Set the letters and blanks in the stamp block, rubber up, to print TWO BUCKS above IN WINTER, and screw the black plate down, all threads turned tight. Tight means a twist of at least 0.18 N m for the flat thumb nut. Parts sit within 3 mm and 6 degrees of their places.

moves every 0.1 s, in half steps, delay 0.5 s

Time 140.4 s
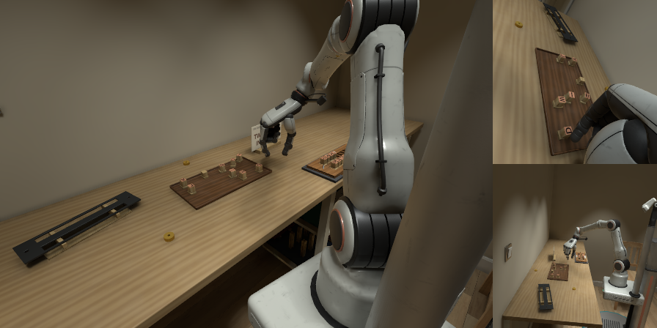C527 R525596457501600500400501491025t521534677i522599678m509562605r486557593l470555584e556495368

R419518479499474502500
R444514485499482502500
R471506491499490502500
R490502497
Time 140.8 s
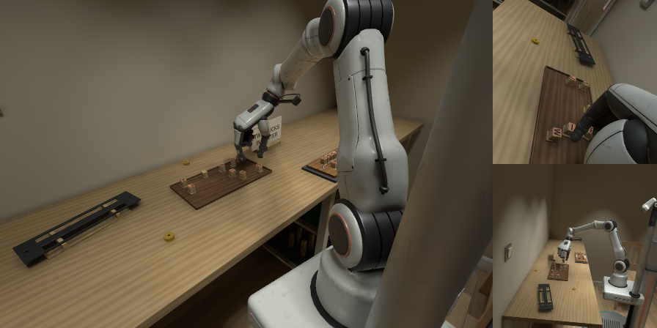C527 R502597452501600500406501466025t521534677i522599678m509562605r486557593l470555584e548497372

hold
R503498499
R501498498501500503500
hold
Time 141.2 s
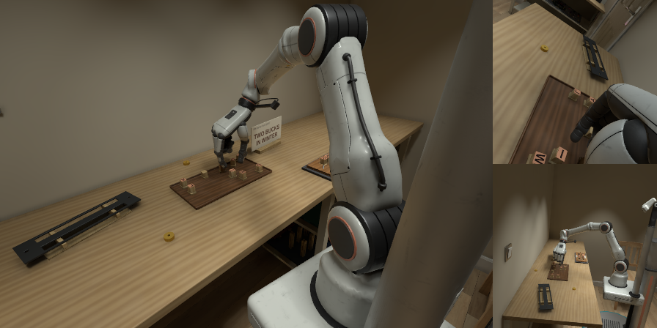C527 R486600448501600499414501449025t521534677i522599678m509562605r486557593l470555584e540501377

R503498499
R503502499t500506500i500494500
R504508495t500511500i500489500
R506516494t500512500i500487500
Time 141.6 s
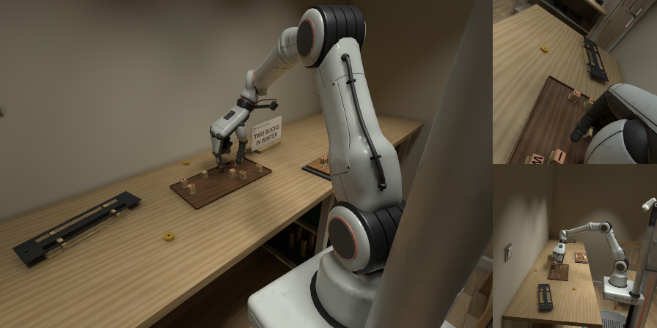C527 R486601448500600499414500449025t521534677i522599678m509562605r486557593l470555584e540501377

R506518495t500502499i500496499
R503520497t501512496i502487496m500500498r500500498l500500498
R501520496t500503500i500497500m500500501r500500501l500500501
R501516496t500500501m500500501l500500501
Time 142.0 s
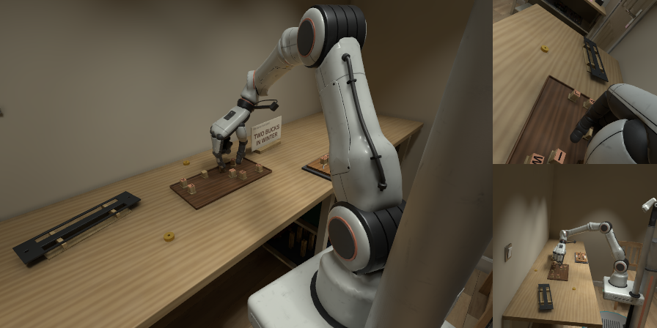C527 R486601448500600500414500449020t521537677i522596678m509562605r486557593l470555584e540501377

R503512499t501500500i500500499m500499500r500500501l501500500
R501508498t501503499i501496498m500500497r500500497l500500498
Rt500509498i501492498m500500496r500500496l500500496
R501498498t500509498i501492499m500500496r500500496
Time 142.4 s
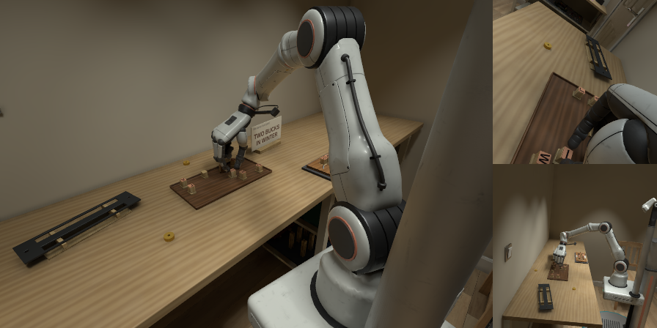C527 R487606447500600500414500449003t522548675i523583677m509562604r486557592l470555584e540502378

Rt500510498i501491498m500500496r499501497l501501497
R503494499t501511497i502490497m500500497r499501497
R503484499t501512497i502489497m500500497l500501498
R512468502500504500500t501513496i502488496m500500497r500501497l500501498
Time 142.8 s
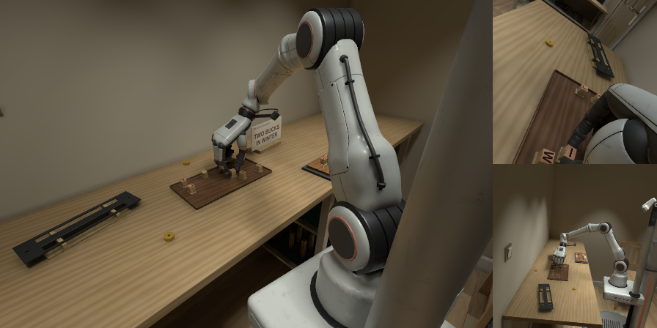C527 R487608447500600500414500449005t522546676i523583677m509562604r486557592l470555583e540502378

R529452509500510500500t501514496i501487496m500500496r500501497l500501497
R554448515500516500500i502486495m500500496r500501497l501501497
R581452523500524500500t501515496i502485495m500500496r500501496l501501497
R596466528500528500500t501514496i502487496m500500496l500501497
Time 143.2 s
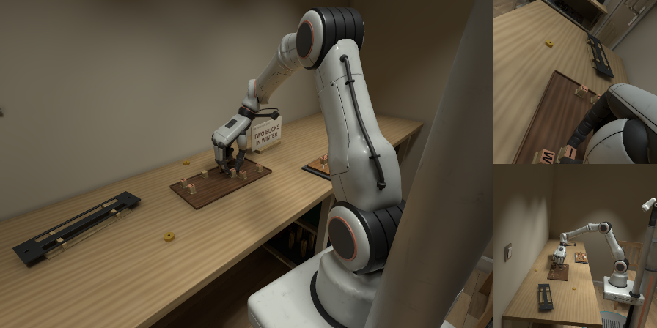C527 R487607447500600500414500449004t521548676i523583678m509562599r486558588l470556580e540502378

R602484530500530500500t502513496i502488496m500501496r500501497l500501497
R604498530500532500500t502512497i502489497r500501497
R602500530501532498500t501510497i501490497m500501498r500502498
R604498530501530498500i501491497l500500499
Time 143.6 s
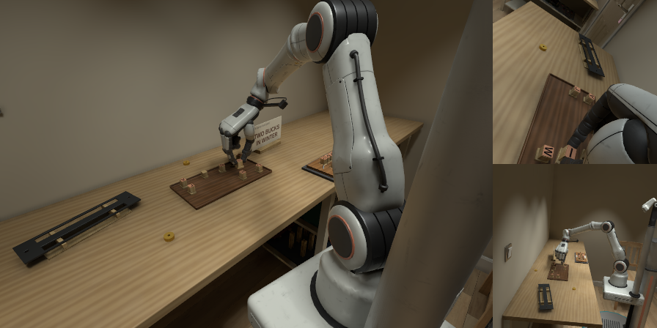C527 R498597451500600500408500460003t521548676i523582678m509563594r486559584l470558576e546498373

R600500529501530498500t501508498i501492497r499501499
R602500530501530498500i501493498
R602500530501530498500i501492498
R602498530501532498500t501510497i501491497
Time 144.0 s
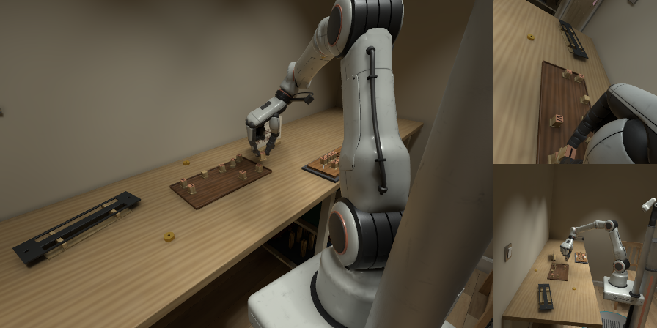C527 R518595457499600500402499480004t522548676i523583678m509564590r486560580l469559573e552497371

R599498531501530498500t501509498m500500499
R600498529501530498500t501508498i501492497
R602500530501532498500t501509498
R600500529503530499500t501510497i501491497
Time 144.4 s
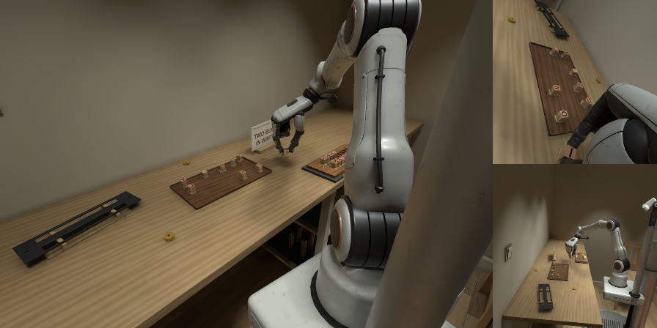C527 R543595465498600500400498507005t521548676i522583678m510564590r485561579l468559572e561497371

R599498531503530499500t502512497i502489497
R601498531501532498500t501512497
R599498531501532498500
R602500530503532499500t501510497
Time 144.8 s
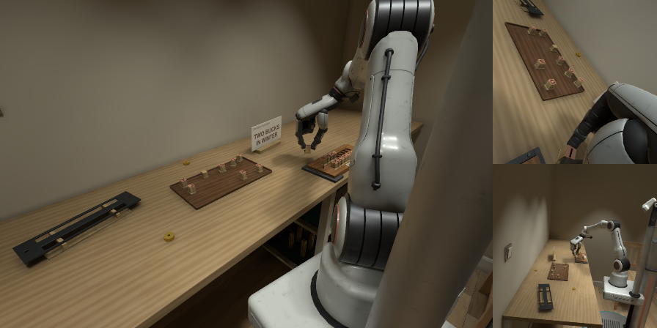C527 R566595471498600499405498530005t521547676i522583678m510564589r485561579l468559572e568499373

R598500528503530499500t501509497i501491497
R595500530503530499500t501507498i501492498
R595504532503530499500i501493498
R580508525501524498500t501508498i501492498
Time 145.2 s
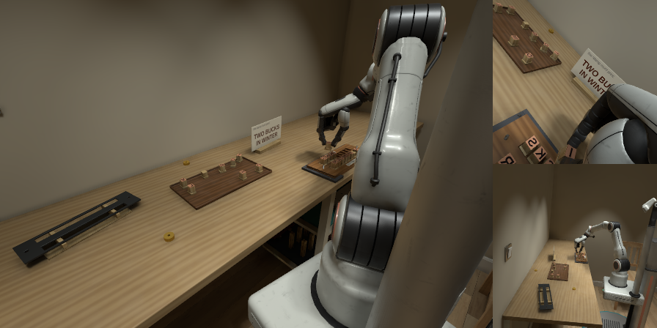C527 R588594478498600500415498552004t521548676i523583678m510564589r485561579l468559572e577503377

R555510517501516496500t501507498
R531508510503510497500i501493497
R510502503t501506499i501493498
Ri501494498m500500501
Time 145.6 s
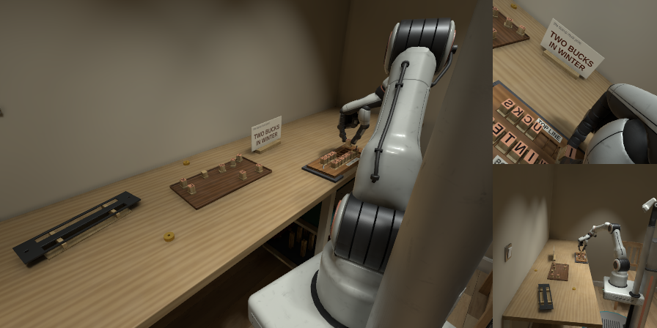C527 R608595484497600500427497569004t521548676i523583678m510564589r485561579l468559572e583507379

R496498501501500498500t501510497i501491497l501500501
Ri501490497l501500500
R498498499t501509497i501491497
R499504497t501510497i502490497
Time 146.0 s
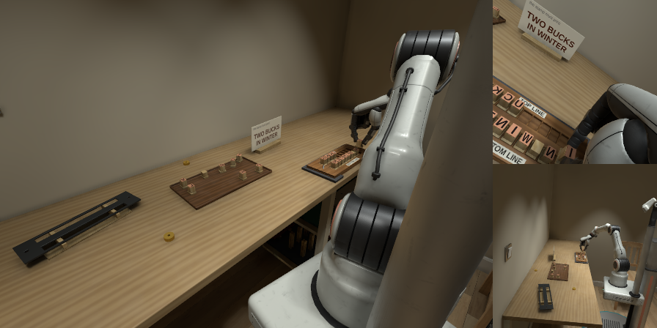C527 R619597488497600501436497576005t522547676i523583678m510564589r485561579l468559572e589511382

R500516500t501511497i502488496m499500500
R500526500t501513497i502487496
R498528499
R499524497
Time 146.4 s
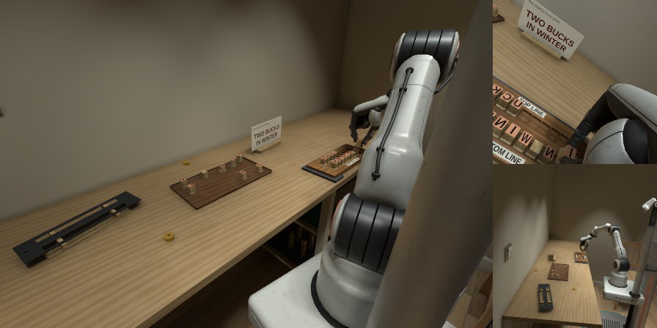C527 R619597488498600501436498576004t522548676i522583678m510564589r485561580l469559572e588511382

R499518497t501511496i502488496
R501514498502500501500t501510497i501490497
R500510500t501508497i501491497
R499506497t501509498i501490497
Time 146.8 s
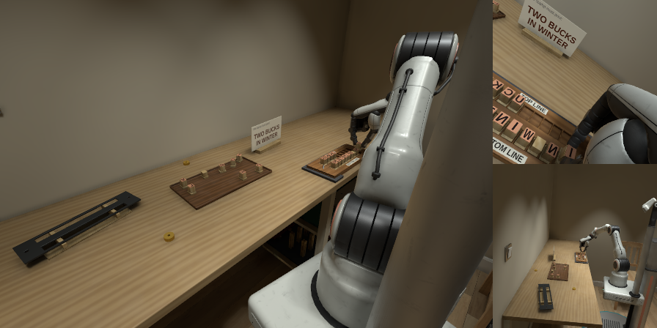C527 R619602488498600501436498576004t522548676i523583678m509564589r485561579l469559572e589512383

Rt501510498
Rt501513496i502488496
Rt501513496
R498500499t501511497i502489497
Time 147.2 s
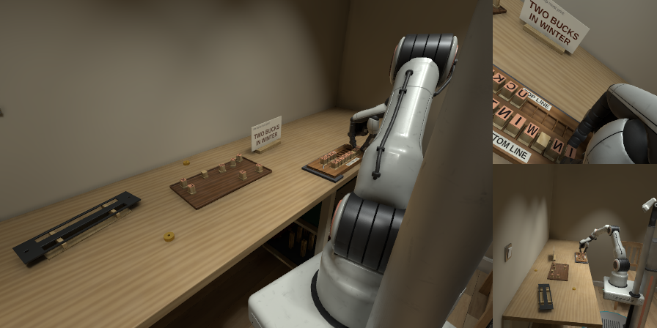C527 R619606488497600502436497576004t522548676i522583678m509564589r485561579l469559572e589513383

Rt501506498i501494498
R498498499t500501500i500499500
Rt500499500i500501500
Rt500499500i499502500
Rt500498500i499502500
Rt500498500i499503500
Rt500498500
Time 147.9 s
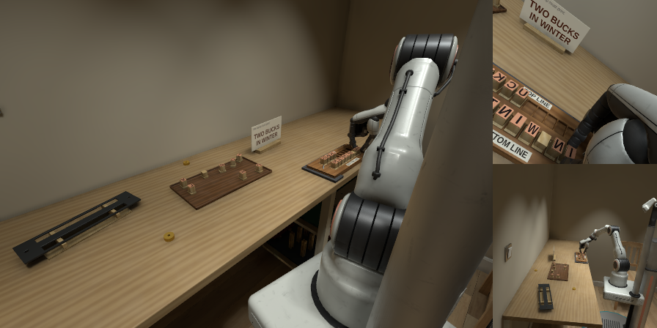C527 R619606488498600502436497576005t521547676i523583678m509564589r485561579l469559572e590513383

R501496498i499503500m500499502r500499502l500499502
R501490498i500502500m500501505r500500505
R499478497i500502500m500500507r500498505l501497507
R489468495500504500500t500496500i499505500m500496508r500497509l501499504
R469460490500510500500t500491500i499509500m500498509l502497505
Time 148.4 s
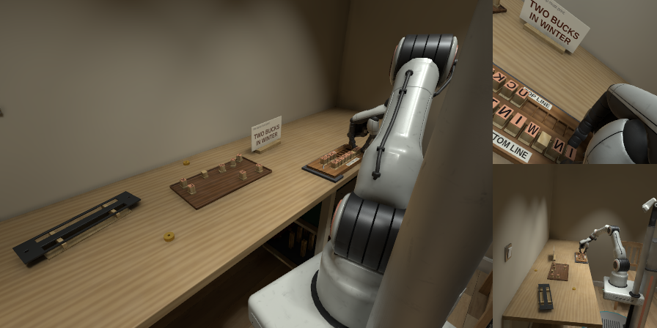C527 R619606488498600502436497576009t521544677i522586678m509564589r485561579l469559572e590513383

R444460485500516500500m500500507r500499507l502498504
R417466476498522499500m500502505r500500503l501498504
R402480472498528499500i500502500m500500503r500500503
R396490472500530500500l500501502
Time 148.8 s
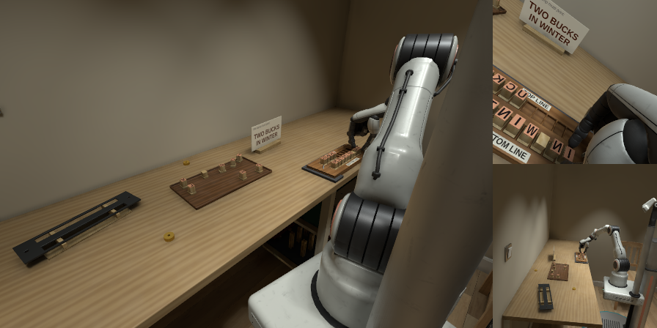C527 R619604488497600502436497576012t521544676i522589678m509564594r485560584l468557576e589513383

R396496472500530500500
R394498471500532500500l501501502
R398498470500530500500
R394498469500530500500
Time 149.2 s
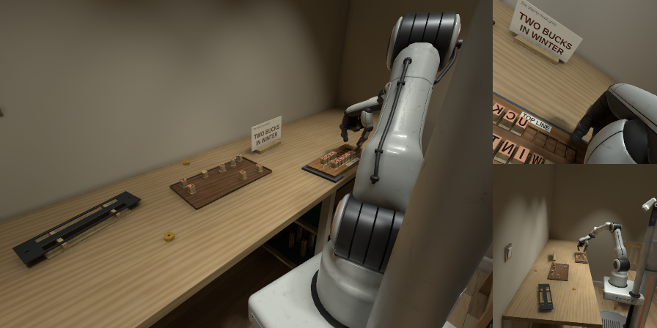C527 R604596484498600501447498585024t521535676i521598678m509562604r486557592l470554582e576500371

R403498474500528500500
R415498478500524500500
R429498480498522499500
R433498481497522501500
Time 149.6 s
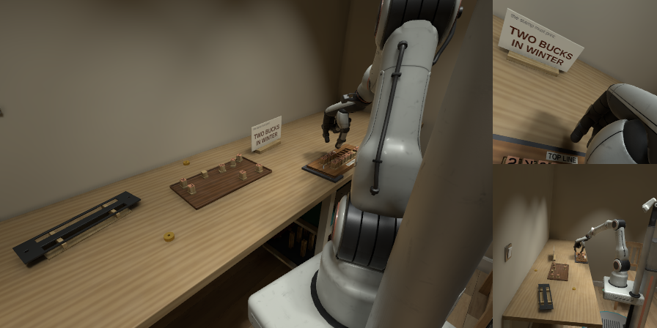C527 R582596478498600501470498595024t521535676i521599678m509561605r486557594l470555584e563491356

R436498482499520502500
R436498482499518502500
R436498484500518500500
R436500482498520499500
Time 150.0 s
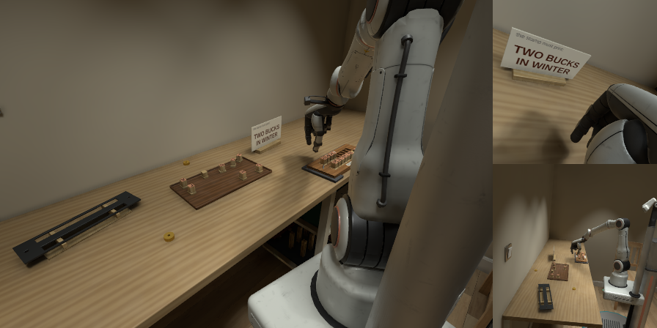C527 R564596474499600502488498599024t521535676i521599678m509561605r486557594l470555585e557489348

R434498482498522499500
R431498481500522500500
R419498479499524502500
R403498474499528502500
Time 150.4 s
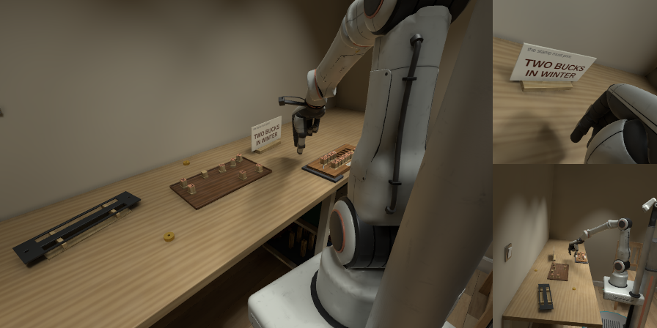C527 R547595469499600501504499600024t521535676i521599678m509561605r486557594l470555585e554487341

R397500474500532500500
R395500474498532499500
R398500472497530501500
R394500471497530501500
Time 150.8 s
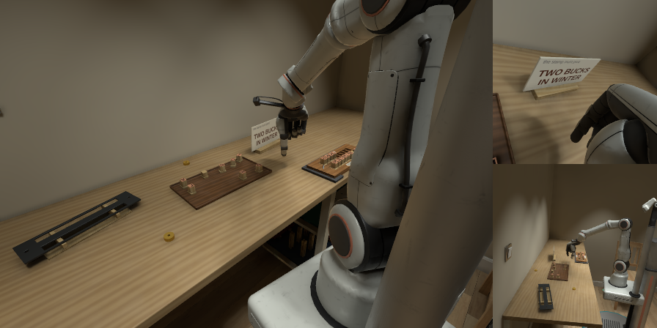C527 R532596465499600501521499598024t521535676i521599678m509561605r486557594l470555585e552487340

R396502472497532501500
R398504472497532501500
R398512472496530501500
R396522472495530503500
